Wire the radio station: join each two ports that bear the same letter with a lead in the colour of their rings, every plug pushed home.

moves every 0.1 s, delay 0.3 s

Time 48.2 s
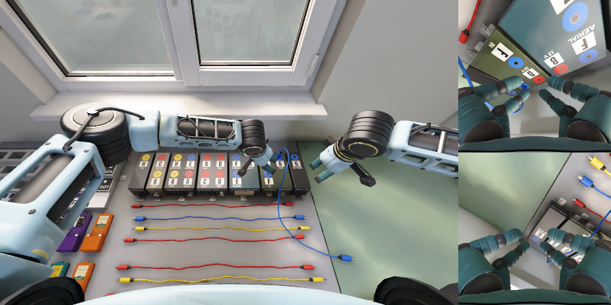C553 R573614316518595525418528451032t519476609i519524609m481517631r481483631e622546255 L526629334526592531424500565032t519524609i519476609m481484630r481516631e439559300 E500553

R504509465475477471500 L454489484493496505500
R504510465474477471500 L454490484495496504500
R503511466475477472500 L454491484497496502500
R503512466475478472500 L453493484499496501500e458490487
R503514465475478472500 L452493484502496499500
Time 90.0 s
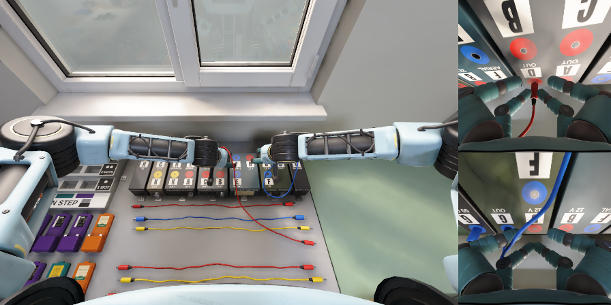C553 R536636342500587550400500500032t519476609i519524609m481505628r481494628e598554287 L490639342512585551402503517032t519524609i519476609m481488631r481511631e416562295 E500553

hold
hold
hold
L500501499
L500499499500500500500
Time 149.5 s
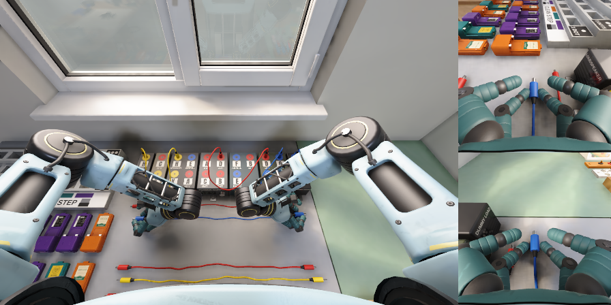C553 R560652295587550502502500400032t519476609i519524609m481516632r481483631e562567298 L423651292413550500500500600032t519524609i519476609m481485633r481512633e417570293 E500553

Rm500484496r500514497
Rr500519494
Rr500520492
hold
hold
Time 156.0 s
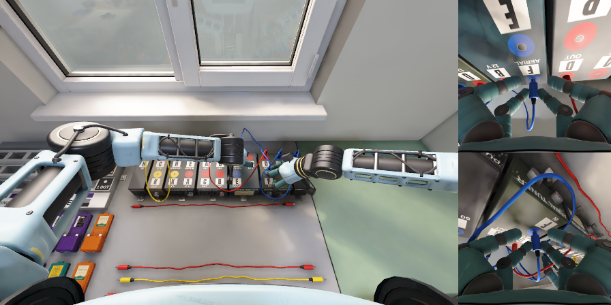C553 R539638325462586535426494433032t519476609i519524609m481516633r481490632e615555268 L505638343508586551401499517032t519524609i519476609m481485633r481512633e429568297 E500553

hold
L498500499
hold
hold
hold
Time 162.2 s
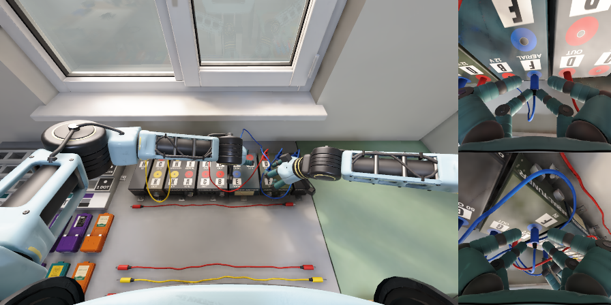C553 R539636324467586539426502433032t519476609i519524609m481521631r481479631e616555268 L505636342511584552401502517032t519524609i519476609m481490631r481510631e428567297 E500553

hold
Rm500482497r500516498
Rr500517497
Rr500516497
Rm500490497r500510498
Rm500486494r500515495
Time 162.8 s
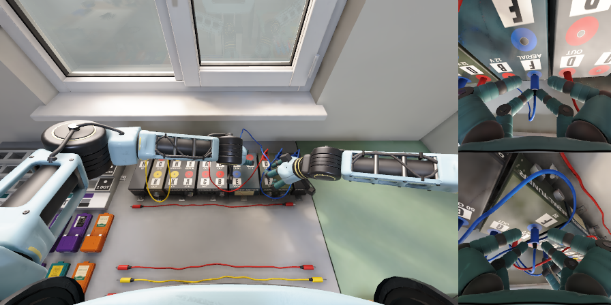C553 R539636325467586539426502433032t519476609i519524609m481514631r481485630e616555268 L505636343511584553401502517032t519524609i519476609m481491631r481510631e428567297 E500553

Rm500481491r500516494
Rm500478489
Rm500477487r500515494
hold
Rm500478486
hold
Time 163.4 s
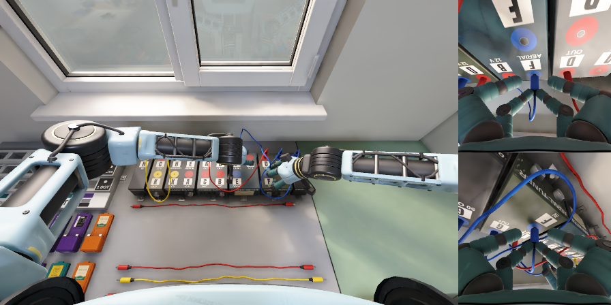C553 R539636325467586539426502433032t519476609i519524609m481508630r481490631e616555268 L505636343511584553401502517032t519524609i519476609m481491631r481510631e428567297 E500553

hold
hold
R499504499499500500500 L499504500498500501500
R498508499498500500500 L500507500497500502500
R499513499 L500512500497500502500
R500518498 L500517499497500502500
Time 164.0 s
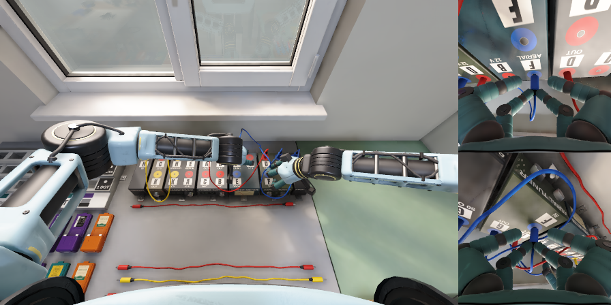C553 R539635325467586539426502433032t519476609i519524609m481506629r481489632e616555268 L505636343511584553401502517032t519524609i519476609m481491631r481510631e428567297 E500553

R500519499m500495498 L499519500
R500517499m500493498 L499517500
R498517501m500491497 L499517502
R497517502m500488496 L499517503
Rm500485495
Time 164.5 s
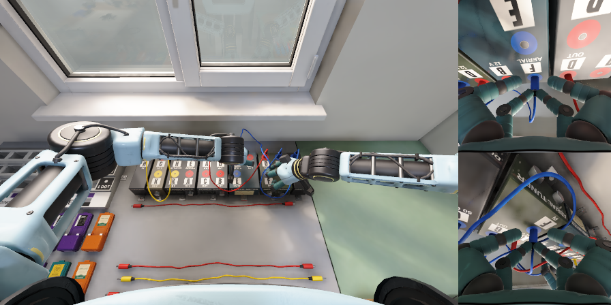C553 R539638326466585540426502433032t519476609i519524609m481506629r481489631e615556270 L506638344509585551401500517032t519524609i519476609m481492630r481510630e430568299 E500553

R498515502m500484495 L499515502
R499508502 L498508502
R500501502 L498501501
R500500502 L498500501
hold
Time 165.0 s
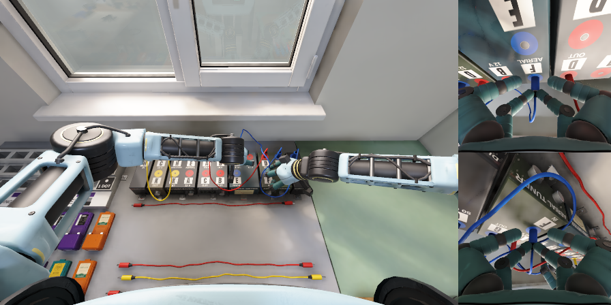C553 R538638327466584541426503433032t519476609i519524609m481504629r481488631e615557271 L506638345509585553401500517032t519524609i519476609m481492630r481510630e430569300 E500553

Rm500497496 L499501500
Rm500496495
Rm500496495
Rm500491493
Rm500485491
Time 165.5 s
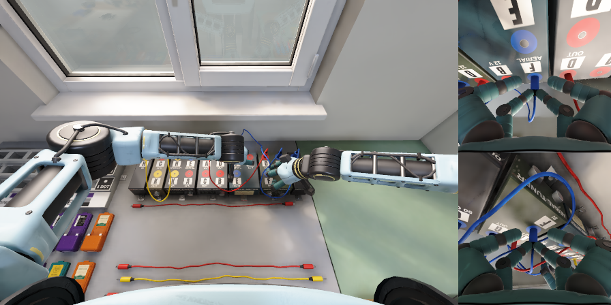C553 R538637325466586539426501433032t519476609i519524609m481506630r481489632e615555269 L506637343509586550401500517032t519524609i519476609m481491631r481510630e429568298 E500553

Rm500480490 Lm500503498r500497498
Lm500487499r500513499
Lm500489498r500511498
Rm500494499 Lm500489498r500511498
Rm500490498 Lm500494500r500505500
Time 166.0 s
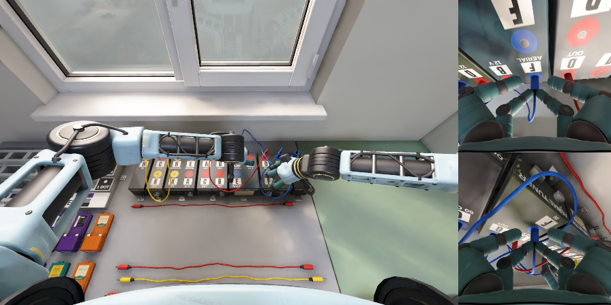C553 R538637325467586538426501433032t519476609i519524609m481508628r481491631e615555269 L506637343509586550401500517032t519524609i519476609m481491630r481510630e429568298 E500553

Rm500486497 Lm500500502r500499502
Rm500484495 Lm500503502r500496502
Rm500481492
Rm500479489 Lr500497501
hold
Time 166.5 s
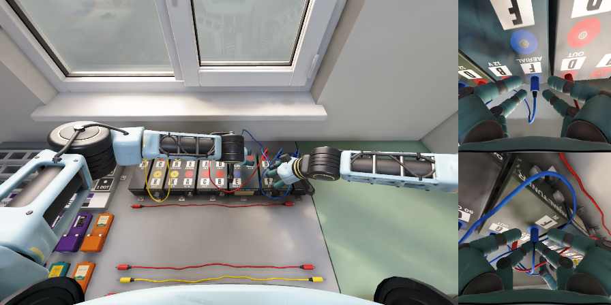C553 R538637325467586538426501433032t519476609i519524609m481507631r481490631e615555268 L506637343508586550401500517032t519524609i519476609m481480630r481521630e430568297 E500553

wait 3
L499500500
hold
hold
Rm500513501r500493500 L499500500
Rm500514501r500489500
Rm500513500r500486500
Rm500515500r500487500
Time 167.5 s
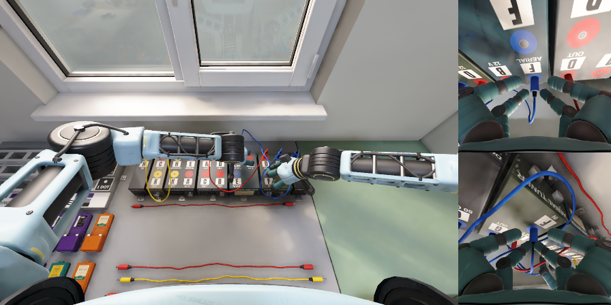C553 R538637325467586538426501433032t519476609i519524609m481506630r481489632e615555269 L506637343509586550401500517032t519524609i519476609m481483631r481517631e430568298 E500553

Rm500504500r500498500
Rm500499500r500505499
Rm500495500r500508499
hold
hold
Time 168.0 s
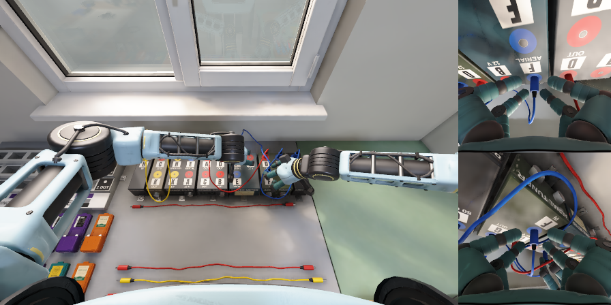C553 R538637324467586538426501433032t519476609i519524609m481522631r481475632e615555268 L506637343509587549401500517032t519524609i519476609m481483631r481517631e430568297 E500553

R498500498500508500500
R496500497500515500500
R495500496500522500500
R494499497500524500500e491506512
R494499497500525500500e489506514
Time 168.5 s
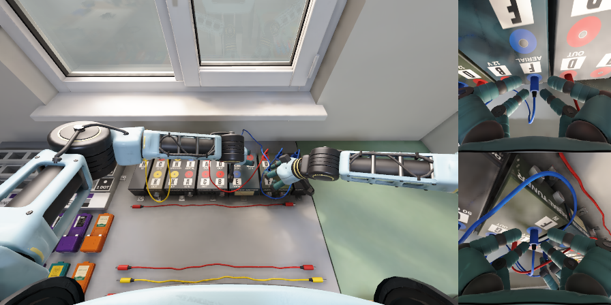C553 R538637324467586538425501434032t519476609i519524609m481517631r481483631e615555268 L506637343509586549401500517032t519524609i519476609m481483631r481517631e430568297 E500553

R494499498501525500500e488507515
R494499498501525500500e485510516
R494499498501524500500e486511515
R496499498500518500500
hold
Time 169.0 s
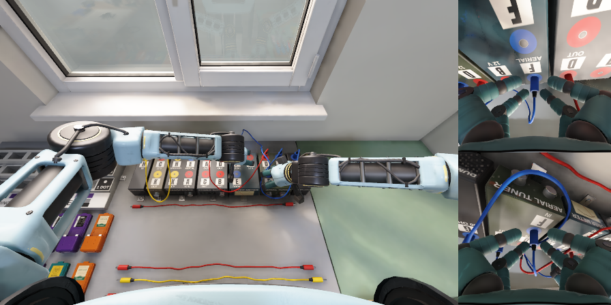C553 R537638324481587546408501461032t519476609i519524609m481517631r481483631e612558272 L506637343508586549401500517032t519524609i519476609m481483631r481517631e430568297 E500553

hold
hold
hold
hold
R499494499 L499492498
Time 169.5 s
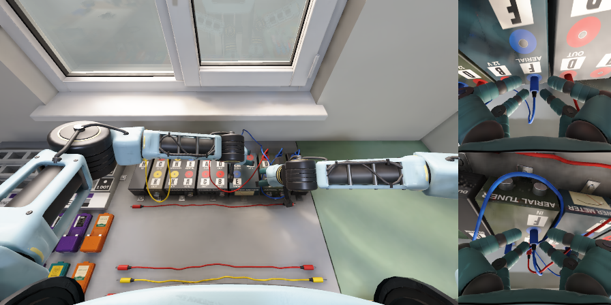C553 R536637323492587549402501482032t519476609i519524609m481517631r481483631e609561276 L506637343509586549401500517032t519524609i519476609m481483631r481517631e430568297 E500553

R500488497499499499500 L498483497
R504476493496496495500 L494467491498501501500e492480503
R509468486493493491500 L489454484496502503500
R515466478488488485500 L479448473489507508500
R521470470484484480500 L471451463481512513500
R524479464481481477500 L463461455475518517500
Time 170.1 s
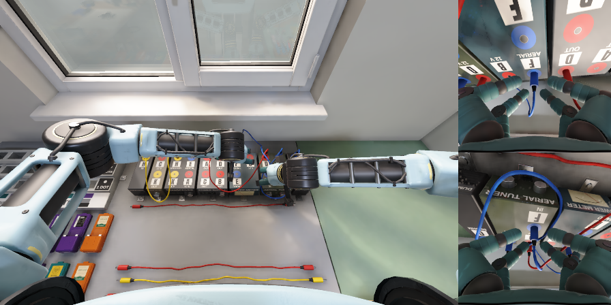C553 R536634323492587548402502481032t519476609i519524609m481517631r481483631e609559276 L505633342509587549402500517032t519524609i519476609m481483631r481517631e428566297 E500553

R526486461479479475500 L459473450473522519500
R528493460477479474500 L455486447474525518500
R528498459477478473500 L453496445477527516500
R528502459476478472500e486493515 L452504443480528514500
R527505459476477471500e483495519 L451510443483528513500
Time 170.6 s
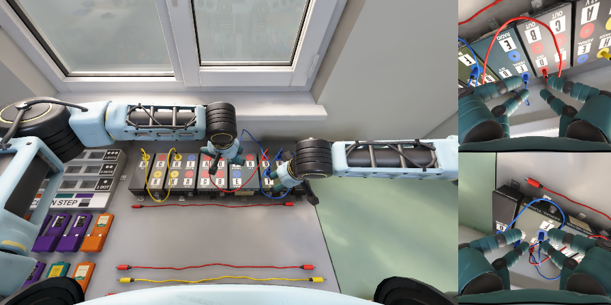C553 R545624312507595530411519459032t519476609i519524609m481517631r481483631e611551274 L494616328500596528407490535032t519524609i519476609m481483631r481517631e420554297 E500553

R527507460476477471500e478497522 L452515443485528513500
R526509460476477471500 L453518444487529515500
R525511461477478472500 L456520446487529519500e491502495
R524513462477478473500 L459522448486528523500e503503502
R522513465479479474500 L463521451485527527500e520504510
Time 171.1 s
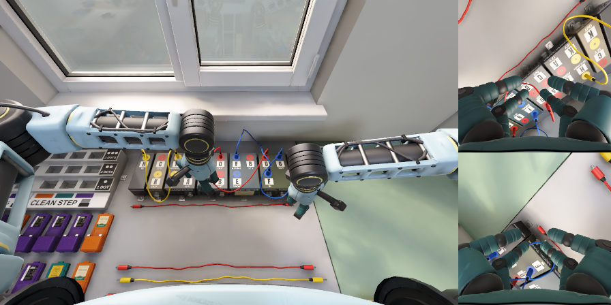C553 R556625295537593506438530428032t519476609i519524609m481517631r481483631e607548279 L475617306486599505429487569032t519524609i519476609m481483631r481517631e408553292 E500553

R520513467480481476500 L468520455485525530500e534500517
R518513470482483478500 L472519459485523533500e552493523
R516512472483484480500 L475519463485521534500e561500522
R515513473485485482500e471520514 L476519465485518535500e570506518
R515513474487487484500e470516513 L477519466486516535500e567518512
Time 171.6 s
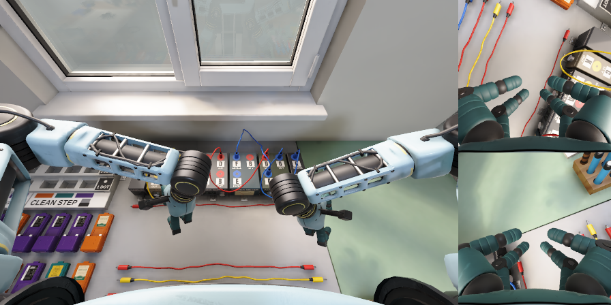C553 R567629281568574497473521406032t519476609i519524609m481517631r481483631e596553288 L459625286458591498465485592032t519524609i519476609m481483631r481517631e410554293 E500553

R515513474490490487500e475515509 L477520466489513530500e555526506
R515513474492493491500e484514505 L477520466492510523500
R512510478495495494500 L481517471495506515500
R509507483 L485512479497503508500
R505504490 L491507487
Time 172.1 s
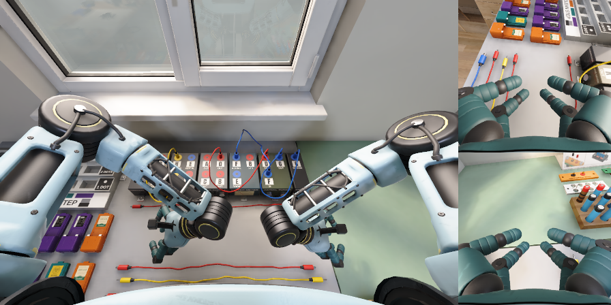C553 R573634270584554499496505400032t519476609i519524609m481517631r481483631e584560294 L448633272421561498494495600032t519524609i519476609m481483631r481517631e434557300 E500553

hold
hold
hold
hold
hold
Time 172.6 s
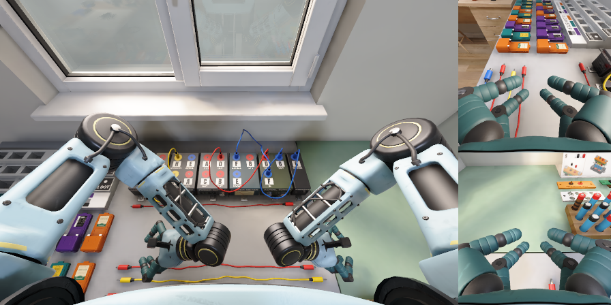C553 R577637264587550501500501400032t519476609i519524609m481517631r481483631e582564294 L443637264413550500500499600032t519524609i519476609m481483631r481517631e440565299 E500553

hold
L500500499
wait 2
B496502500
L500500499 B486506500
B472513500
R498498495500500500500 B459518501
B451522501
B449523501
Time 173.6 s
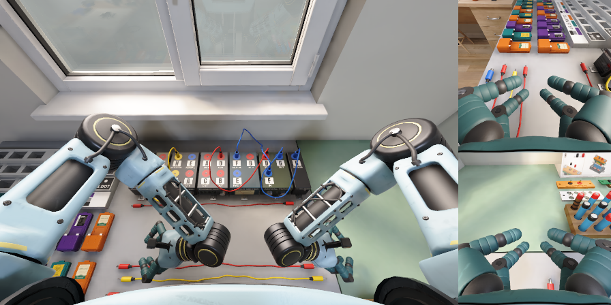C553 R577638263587550500500500400032t519476609i519524609m481517631r481483631e581564292 L442637263413550500500500600032t519524609i519476609m481483631r481517631e439565297 E500553

B452522500
B459519501
B471513501
B487506500
hold
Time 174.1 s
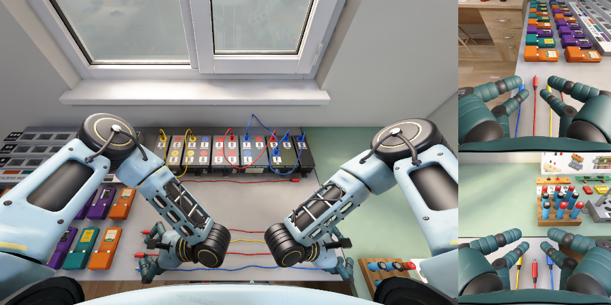C553 R577637264587550500500500400032t519476609i519524609m481517631r481483631e583564295 L443638264413550500500499600032t519524609i519476609m481483631r481517631e440565300 E500553

hold
hold
hold
hold
hold
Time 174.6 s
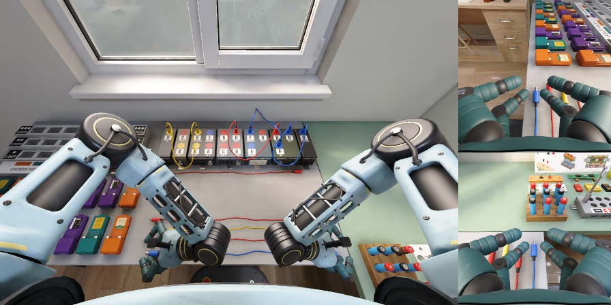C553 R577637264587550500500500400032t519476609i519524609m481517631r481483631e582564294 L443638264413550500500500600032t519524609i519476609m481483631r481517631e440565299 E500553

hold
hold
hold
hold
hold
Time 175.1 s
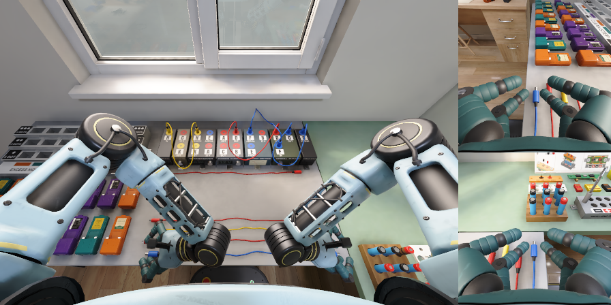C553 R577637264587550500500500400032t519476609i519524609m481517631r481483631e582564294 L443638264413550500500500600032t519524609i519476609m481483631r481517631e440565299 E500553

hold
hold
R500504499 L499504499
R501509499 L497509500
R502516499 L495515500
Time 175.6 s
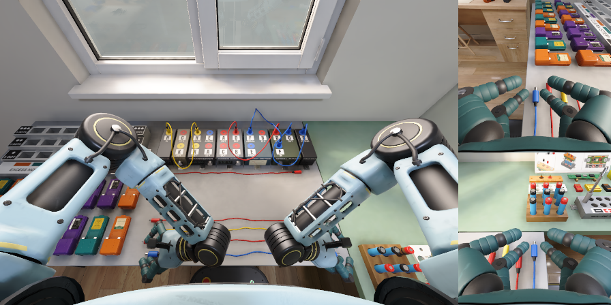C553 R577637264587550500500500400032t519476609i519524609m481517631r481483631e582564294 L443638264413550500500500600032t519524609i519476609m481483631r481517631e440565299 E500553

R503521500 L494520501
R502524500 L494524501500501500500
R502525500500501500500 L495526501
R501524500 L497524500
R501521499 L498520499
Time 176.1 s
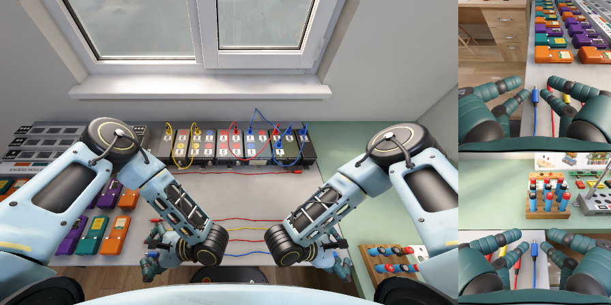C553 R578643264587550500500500400032t519476609i519524609m481517631r481483631e581567294 L441643264413550500500500600032t519524609i519476609m481483631r481517631e440567298 E500553

R500516499 L499515499
R500510499 L500511499
R499506499 L500506499
hold
Rr500499501
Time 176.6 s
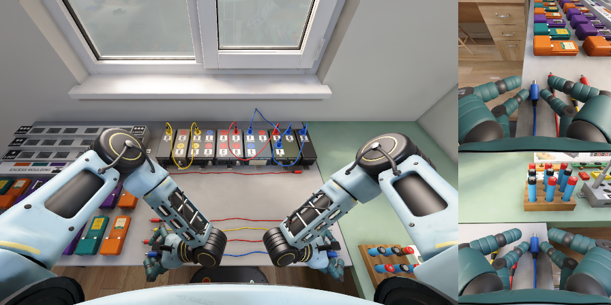C553 R578651264587549499499500400032t519476609i519524609m481517631r481483631e579572293 L440651265413550501501500600032t519524609i519476609m481483631r481517631e441573297 E500553

Rr500498501
Rr500496502
Rm500499501r500495502
Rr500494502 Lm500502500
R500500500m500498501 Lm500512498r500496500
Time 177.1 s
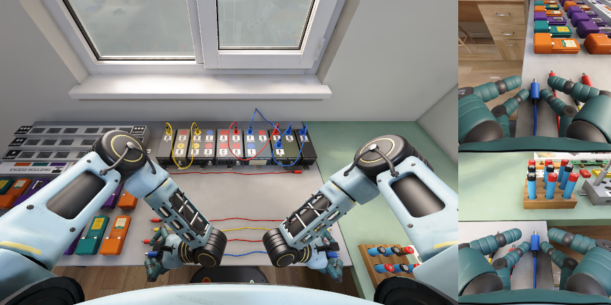C553 R578652264587550499499500400032t519476609i519524609m481517631r481484631e579573293 L440652265413550501501500600032t519524609i519476609m481483631r481517631e442574297 E500553

Rr500494501 Lr500484496
hold
Rm500499499r500496500 Lm500515496r500484496
Rm500500498r500498499 Lm500518495
Rm500500497r500501498 Lm500519494r500487496
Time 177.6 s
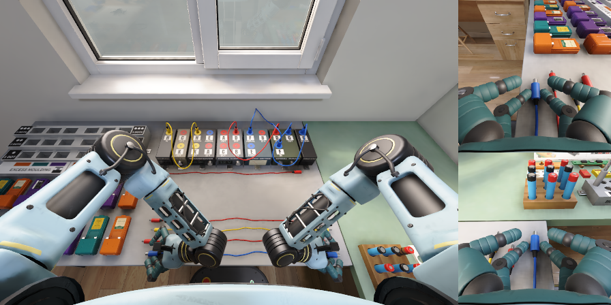C553 R578652264587550499499500400032t519476609i519524609m481516632r481482632e579573293 L441652265413550501501500600032t519524609i519476609m481487631r481515632e442574297 E500553

Lr500486495
Rm500501501r500505500 Lm500517493
Rr500506501
Rr500507502
Rr500506502
